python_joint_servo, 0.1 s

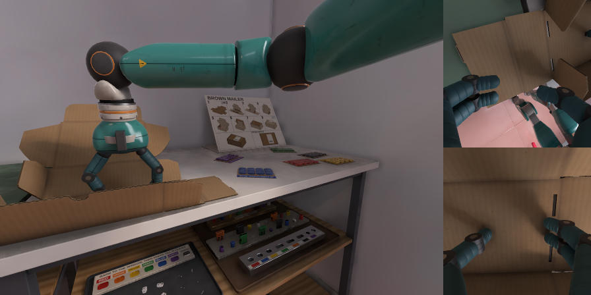R joints 105 40 -71 84 -102 88 -21, 574 -49 799, 12 -3 -99, -4 -100 2, 69, tips 0 -43 145, 12 43 147, -12 45 146. L joints 93 72 -61 86 -71 76 -79, 570 220 841, -2 -41 -91, -36 -85 39, 44, tips 0 32 130, 12 -28 131, -12 -30 131. Torso joints 375. Base. Camera 174 -44 954, 86 -47 -18, -48 -88 0
right.servo_j([1.832, 0.699, -1.238, 1.465, -1.789, 1.533, -0.366])
right.gripper.move(0.069)
right.move_thumb(0.000, -0.043, 0.145)
right.move_index(0.012, 0.043, 0.147)
right.move_middle(-0.012, 0.045, 0.146)
left.servo_j([1.618, 1.250, -1.068, 1.495, -1.232, 1.329, -1.373])
left.gripper.move(0.044)
left.move_thumb(0.000, 0.032, 0.130)
left.move_index(0.012, -0.028, 0.131)
left.move_middle(-0.012, -0.030, 0.131)
torso.move(0.375)
base.move(0.000, 0.000, 0.000)

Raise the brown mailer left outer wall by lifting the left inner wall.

right.servo_j([1.814, 0.685, -1.260, 1.448, -1.806, 1.521, -0.371])
right.gripper.move(0.070)
right.move_thumb(0.000, -0.044, 0.146)
right.move_middle(-0.012, 0.042, 0.147)
left.servo_j([1.721, 1.200, -1.184, 1.433, -1.342, 1.391, -1.144])
left.gripper.move(0.042)
left.move_thumb(0.000, 0.031, 0.129)
left.move_middle(-0.012, -0.029, 0.131)
